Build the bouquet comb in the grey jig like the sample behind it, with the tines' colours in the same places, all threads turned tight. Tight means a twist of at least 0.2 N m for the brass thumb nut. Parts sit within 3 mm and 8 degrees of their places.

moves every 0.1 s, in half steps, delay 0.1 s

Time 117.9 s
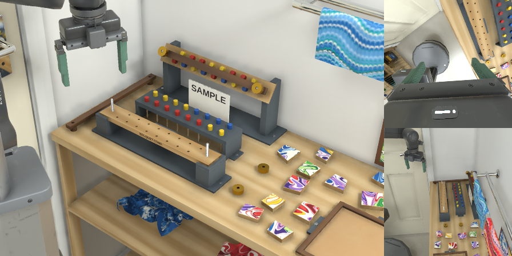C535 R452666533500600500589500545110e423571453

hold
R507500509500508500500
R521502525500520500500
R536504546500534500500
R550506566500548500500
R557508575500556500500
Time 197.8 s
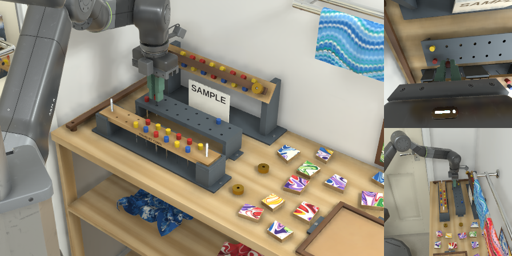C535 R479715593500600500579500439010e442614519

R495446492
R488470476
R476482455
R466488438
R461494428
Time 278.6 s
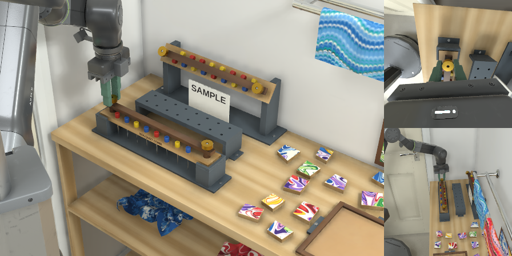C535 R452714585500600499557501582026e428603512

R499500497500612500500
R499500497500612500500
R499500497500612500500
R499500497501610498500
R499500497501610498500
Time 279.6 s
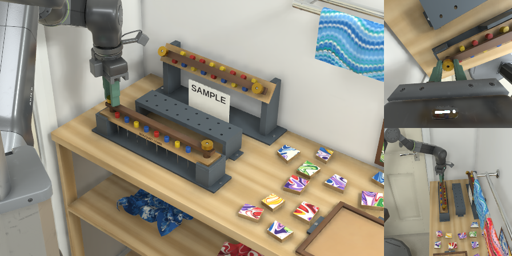C535 R452714585500600500543500410026e428603512

R499500497500612500500
R499500497500612500500
R499500497501610498500
R499500497501610498500
R499500497500612500500
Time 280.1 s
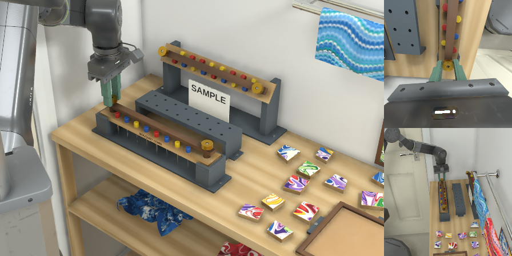C535 R452714585501600500443500418026e428603512

R499500497500610500500
R499500497501594498500
R499500497501572498500
R499500497500540500500
hold
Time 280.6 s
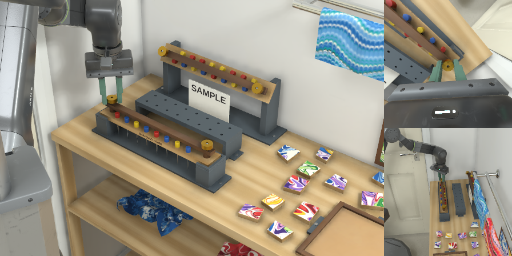C535 R452714585500600500401500487026e428603512

hold
R499500497501500498510
R499500497500500500508
hold
hold
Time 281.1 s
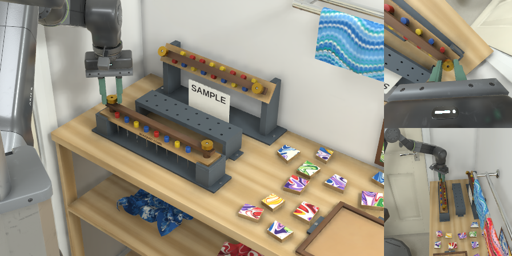C535 R452714585500600499401500490026e428603512

hold
hold
R501498498503494499500
R501498498503470499500
R499498497500440500500
R499498497500412500500
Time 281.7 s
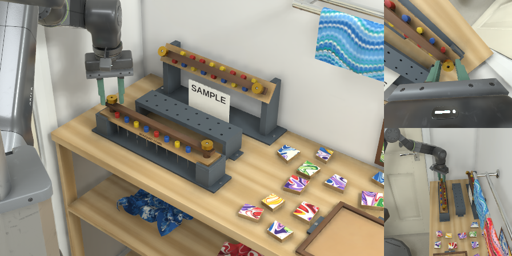C535 R452714585501600500402501480034e428602512

R499498497500392500500
R501496498500384500500
R501496498500382500500
R499498497500382500500
R499498497500380500500
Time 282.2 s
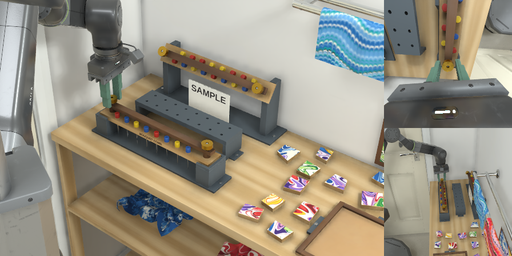C535 R452714585500600500461501408034e428602512

R498498499498380499500
R498498499498382499500
R499498497500382500500
R500498496500382500500
R499496497500382500500
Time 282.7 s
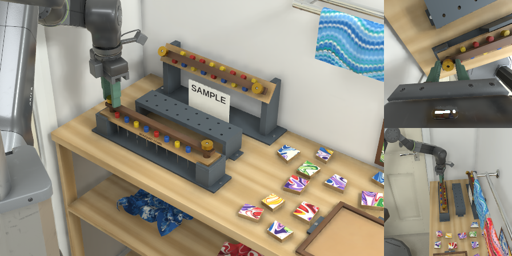C535 R452714585500600500566500425034e428603512

R498498499500382500500
R501498498500382500500
R501498498500382500500
R499496497500382500500
R499498497500380500500
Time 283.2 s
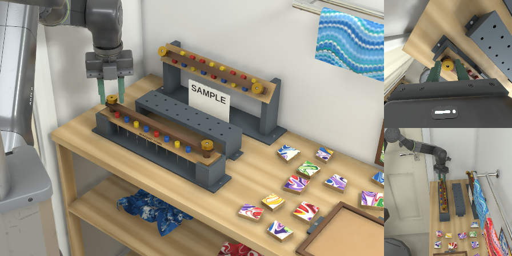C535 R452714585500600500597500525034e428602512

R499498497500380500500
R499498497501382498500
R499498497501382498500
R499498497500382500500
R501498498500382500500
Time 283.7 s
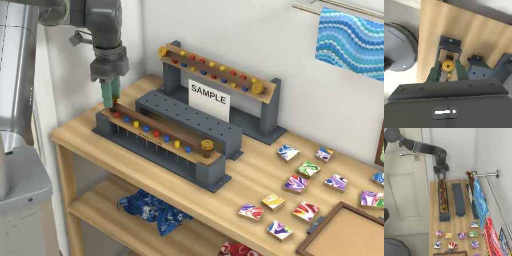C535 R452714585500600500520500598034e428602512

R501498498500382500500
R499498497500382500500
R499498497500384500500
R499498497500400500500
R499498497500424500466
